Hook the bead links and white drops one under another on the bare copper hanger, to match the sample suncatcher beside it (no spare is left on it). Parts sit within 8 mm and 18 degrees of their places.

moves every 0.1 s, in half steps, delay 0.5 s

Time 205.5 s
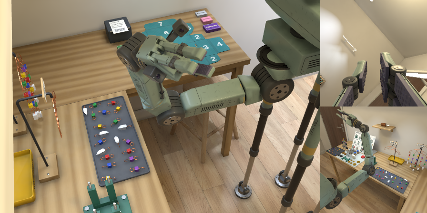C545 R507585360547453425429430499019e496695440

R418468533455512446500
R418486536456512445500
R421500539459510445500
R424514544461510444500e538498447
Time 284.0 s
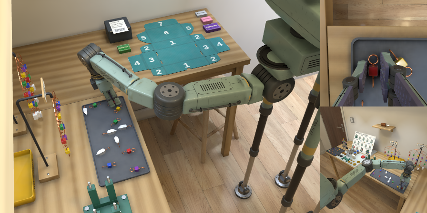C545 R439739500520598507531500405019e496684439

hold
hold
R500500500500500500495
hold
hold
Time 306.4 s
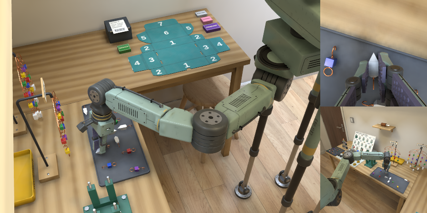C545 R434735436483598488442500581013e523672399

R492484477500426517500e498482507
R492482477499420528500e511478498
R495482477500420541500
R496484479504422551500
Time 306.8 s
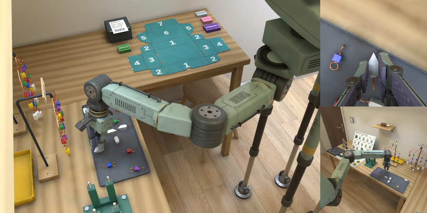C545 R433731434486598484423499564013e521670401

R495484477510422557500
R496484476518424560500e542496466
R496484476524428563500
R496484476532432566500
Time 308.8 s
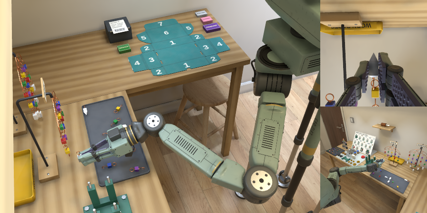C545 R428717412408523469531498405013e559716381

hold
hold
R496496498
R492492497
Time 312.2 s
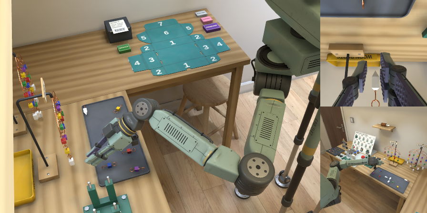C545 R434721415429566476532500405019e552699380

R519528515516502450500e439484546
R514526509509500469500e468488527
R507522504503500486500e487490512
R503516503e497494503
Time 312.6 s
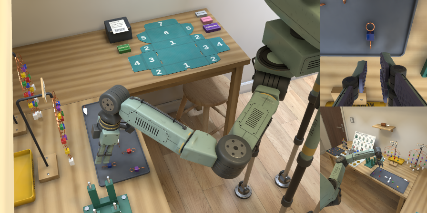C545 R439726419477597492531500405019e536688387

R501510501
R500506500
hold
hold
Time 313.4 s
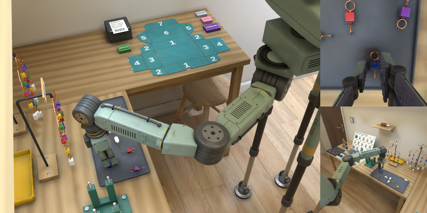C545 R443733422510599503530500405019e523684396

R501522499
R501520499
R501516499
R500508500
hold
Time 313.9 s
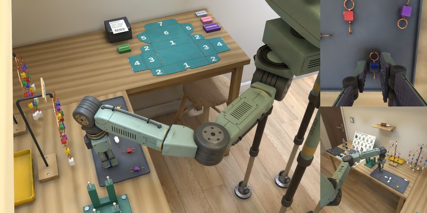C545 R443735422510599503531500405019e524685396

hold
R500500500500500500490
hold
hold
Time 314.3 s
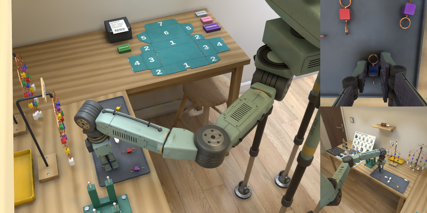C545 R443739422510599503531500405019e524687396

hold
hold
R500500500500500500496
R500500500500500500504
R500498500
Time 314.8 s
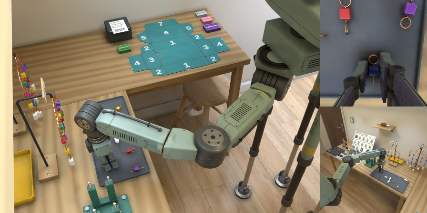C545 R443739422510599503531500405014e524687396

R499490499
R499476499
R496466501497500506500
R491462503494500517500e516474488
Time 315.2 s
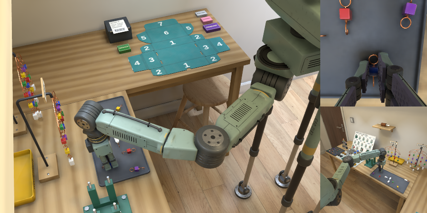C545 R443739422510599503531500405013e524687396

R486462500491500534500
R480462499484500550500
R476464501480500563500
R474466502480500569500e571500455
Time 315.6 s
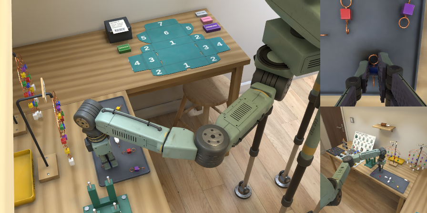C545 R443736422510599503531500405013e524686396

R473468501480500572500
R472468502478500573500
R473472503478500570500
R472472502478500573500
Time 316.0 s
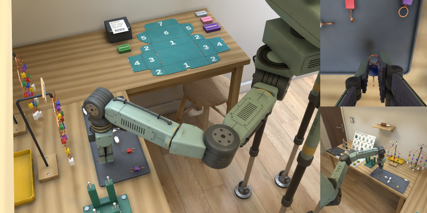C545 R440727422481598493531499405013e534682388

R469472499477502571500
R466474499477500569500e516580499
R469480499481500559500e507578507
R475486496486500543500e504566510
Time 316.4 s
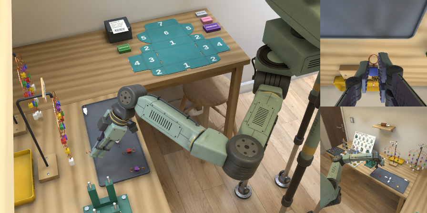C545 R435721422440577480532499405013e544685383

R480492494492500527500e501546510
R486500494497500511500e496520507
R489502497e494504503
Re494500503
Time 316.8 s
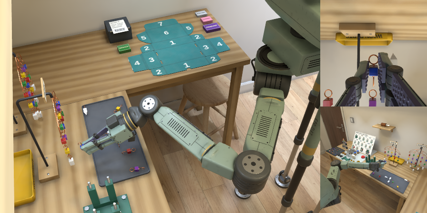C545 R428715422410533471531500405013e550699380

hold
hold
R496496496
R492490491499498501500
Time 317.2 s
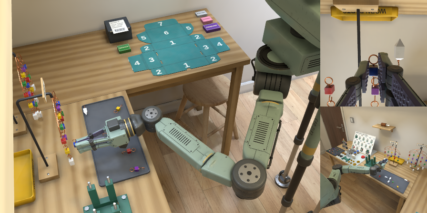C545 R424713422405511470531500405013e551709382

R489488491
R487490493
R486494494
R486498494
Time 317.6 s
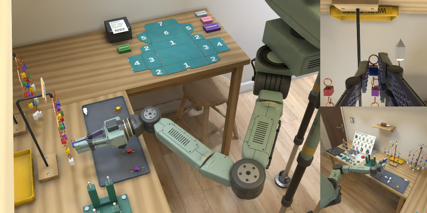C545 R423713422405511469531500405013e550709382

R489502497e497496500
R492506497e497496500
R496510498
R497512500
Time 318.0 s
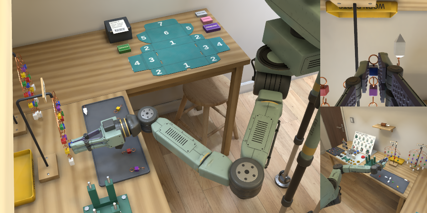C545 R420711420406510468532500405013e549708383

hold
hold
hold
R500500500500500500510
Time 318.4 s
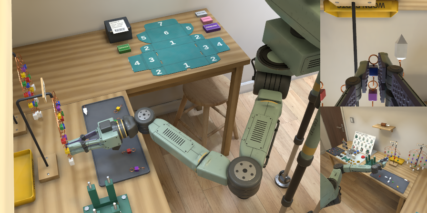C545 R418712419406510469532500405013e548707383

R500500500500500500506
hold
hold
R503500500
hold
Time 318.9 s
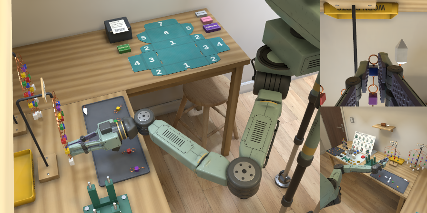C545 R418713419406510469532500405013e548708383

R508500503
R518500508
R529502511503500492500
R538504511508500482500e513468488
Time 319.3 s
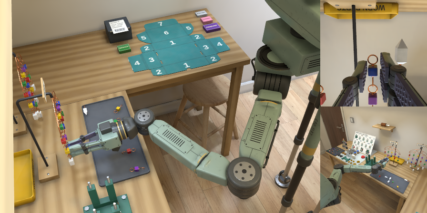C545 R418713419406510469532500405019e548708383

R548508516511500465500e510442485
R557516523517500445500e500418489
R560522526520500431500e487404495
R559524527525500424500e477412505
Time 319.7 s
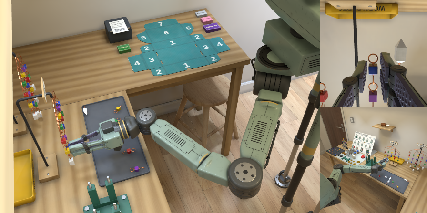C545 R420713420406510469531500405019e549709383

R556526527525500422500
R554524528525500422500
R554530528525500422500
R550528527525500422500e440478535
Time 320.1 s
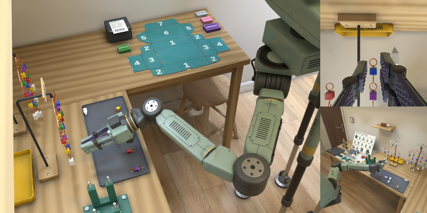C545 R430715423411535470532500405019e551698380

R552530526525500422500e439488538
R549530525523502426500e441496539
R543528522520502437500e452492534
R533528518514500454500e465484527
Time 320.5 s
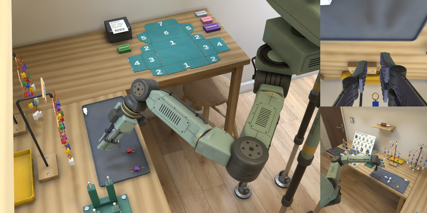C545 R442720429445581481532500405019e544683383

R524528511509500472500e484482515
R513522505505500487500e493488507
R504514502e499494501
R500510500e500498500
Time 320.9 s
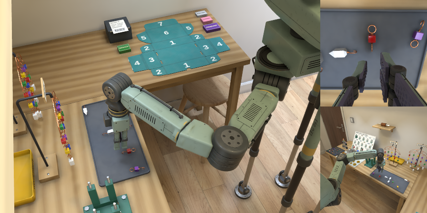C545 R453727435496600499531500405019e532681390

R500506500
hold
hold
hold
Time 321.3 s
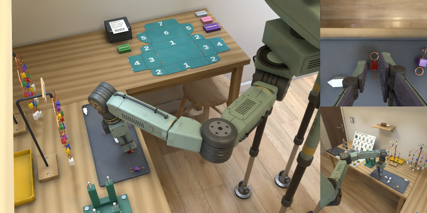C545 R459732437520598507530500405019e528677393

R499506499
R499514499
R500520497
R501522499
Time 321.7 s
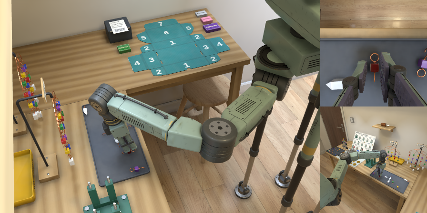C545 R459734437520598506531500405019e528677393

R501520499
R500516500
hold
R500502500
hold
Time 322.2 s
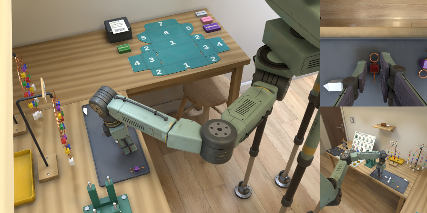C545 R459737437520598506531500405019e528680393

hold
R500500500499500499491
hold
hold
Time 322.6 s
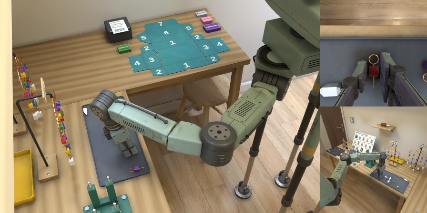C545 R459739437520598506531500405019e528681393

hold
R500500500500500500495
hold
R500498500
R500496500
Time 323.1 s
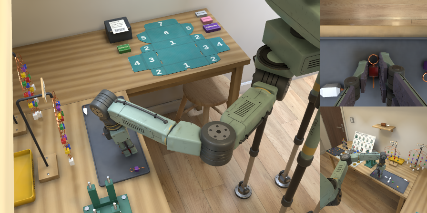C545 R459739437520598506531499405014e528681393

R500488500
R497478500
R490468498498500507500
R480460497495500518500e510472496
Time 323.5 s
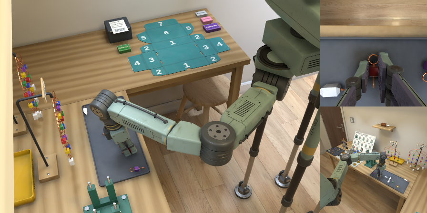C545 R459739437520598506531499405013e528681393

R469456496491500534500e524462488
R456458497484500550500e535466481
R446460493480498563500e547468475
R444462493478500570500
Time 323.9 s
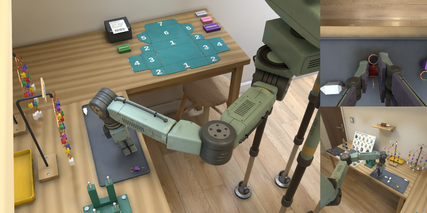C545 R459737437520598506531499405013e527680393

R442462494478500573500
R442464494478500573500
R441466493478500573500e526506484
R439466494477500574500e515522486
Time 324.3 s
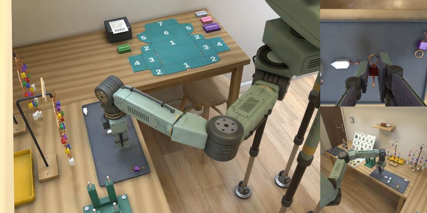C545 R452728436497600498531499405013e532673391

R439468494477502571500e502542490
R438470493480502569500e492560494
R446476493483500560500e486558500
R459484495486500543500
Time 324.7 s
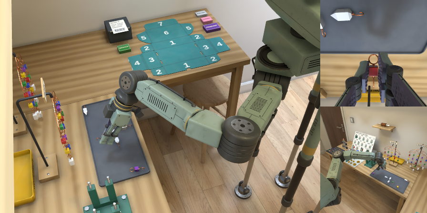C545 R438719434443579480532499405013e542670386

R470492495492500527500
R482496495497500511500
R490500495498500504500
hold
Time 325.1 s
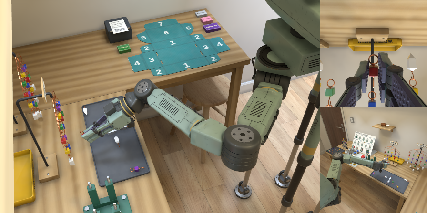C545 R425712433412538471531500405013e540680385

R496502498
hold
R500500500
hold
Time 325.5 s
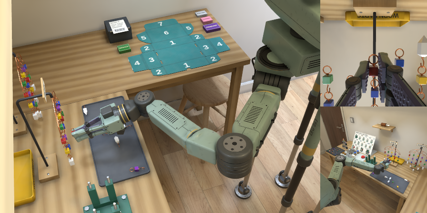C545 R420710432407521470531500405013e539685386

hold
hold
R497496497
R493492496
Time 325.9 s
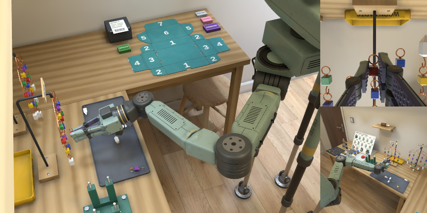C545 R419710432407521470531500405013e538685386

R487490493
R486492494
R486496494
R487498495
R489502497e494498503
R492506500e493500504
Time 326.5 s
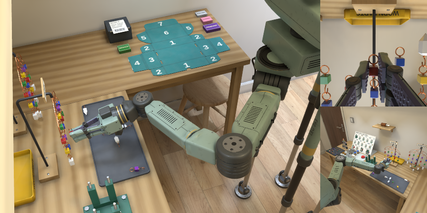C545 R418709431407521470531500405013e538684386

R496510498e497500503
R499512499
R500506500
hold
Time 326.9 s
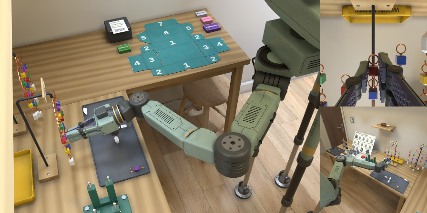C545 R416709430407521470531500405013e537684386

hold
hold
R500500500500500500510
R500500500500500500506
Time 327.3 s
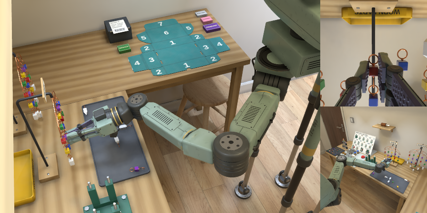C545 R414711429407521470531500405013e537685387

hold
hold
hold
hold
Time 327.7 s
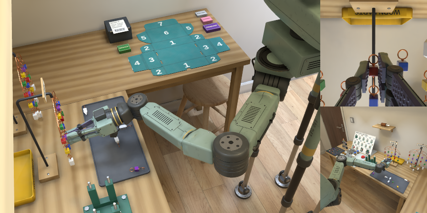C545 R414711429407521470531500405013e537685387

R503500500
R511500503
R520500506
R521500511499500496500
R522502515493500487500
R526504525484500474500e487440515
R529506536473504460500
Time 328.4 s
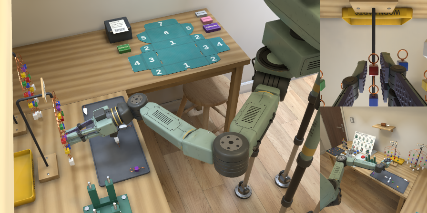C545 R415711430407521470531500405019e537685387

R527510549461510444500
R527516557454516434500e454418557
R525516564450524426500e446458556
R524520566450534424500e443480556
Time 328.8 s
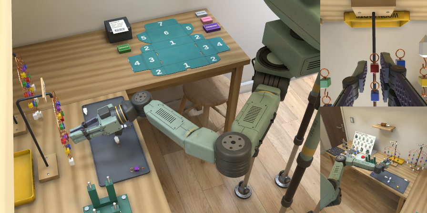C545 R420711432408526469531494405019e537679387

R522522567451542425500e445492555
R523522569455550427500e445500558
R526524569461558427500
R525524564468562428500
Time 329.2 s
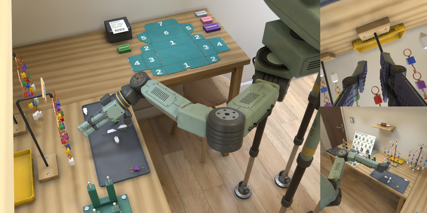C545 R425713441420549465516462409019e531665395

R522522564475568433500
R524522566479574434500
R525524564488576440500
R525524564493578443500e469520543
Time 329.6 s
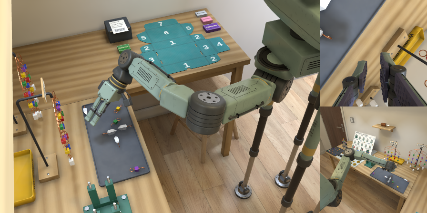C545 R430717456444574464462438431019e519663407

R524524560499576455500e473516539
R522524559502572465500
R521522552503560477500
R519520543502546487500
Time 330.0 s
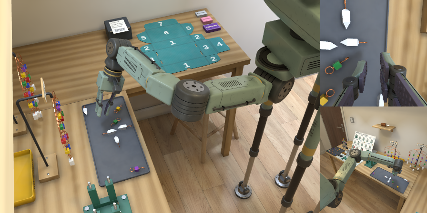C545 R436723472473591470407467483019e508664421

R513518529502530496500
R508518517500516500500
R504516507500506500500
R501514504500502500500
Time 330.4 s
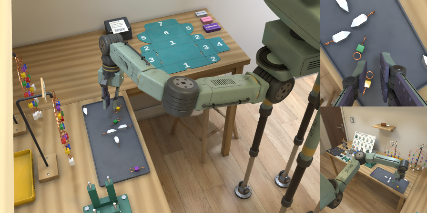C545 R440727484488597479405495530019e504667426

R500508500
R500506500
hold
hold
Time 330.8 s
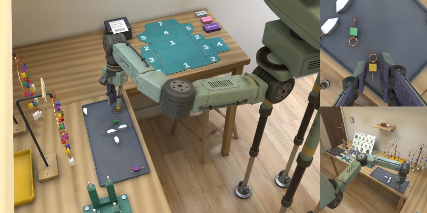C545 R443732491489598482415500553019e502671428

hold
R499504499
R500512497e501498499
R500518497
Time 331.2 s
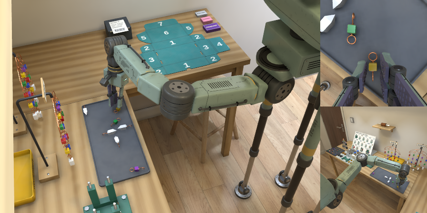C545 R443734491489598482415500553019e502672428

R500520497
R501520499
R500516500
hold
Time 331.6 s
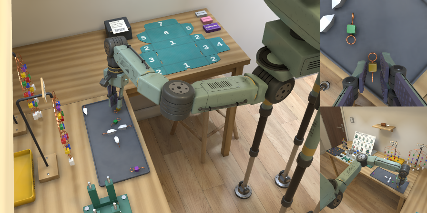C545 R443735491489598482415500553019e502672428

R500502500
hold
hold
R500500500500500500491
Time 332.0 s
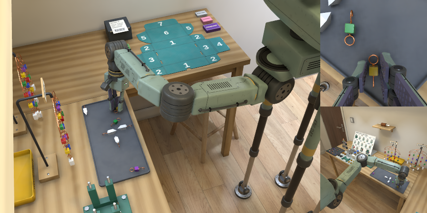C545 R443739490489598482415500553019e502673427

hold
hold
R500500500500500500495
hold
hold
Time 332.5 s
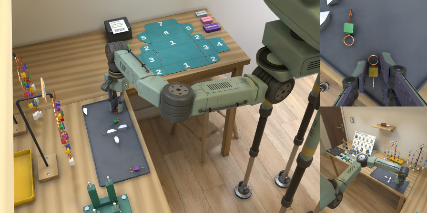C545 R443739490489598482415500553017e502674427

hold
R500498500
R500492500
R500484500
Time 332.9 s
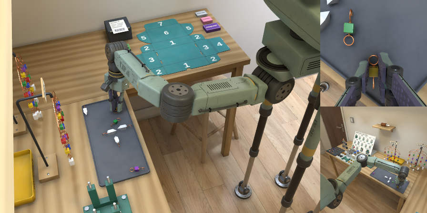C545 R443739490489598482415500553013e502674427

R499478499500498500500
R497474494500494503500
R493474487498486510500
R487472477497474517500e509472495
R483474467496456528500e513470488
R479476457497442538500e516472482
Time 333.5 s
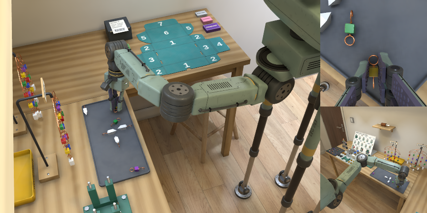C545 R443737490489598482415500553013e502673427

R473476451501430548500e519474479
R472474450508426555500e519480477
R473476448517426558500e522488468
R472476447524428563500e524492464
